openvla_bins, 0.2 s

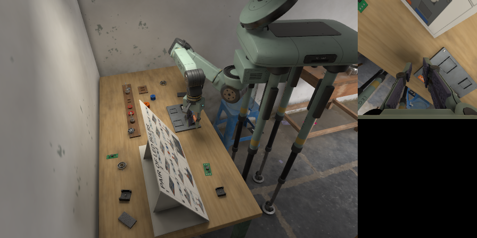R 70 19 1052, 3 75 66, -85 -32 41, 26. Base. Camera 1657, -3 -76 -65

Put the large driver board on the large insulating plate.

138 155 95 127 95 100 53 128 128 128
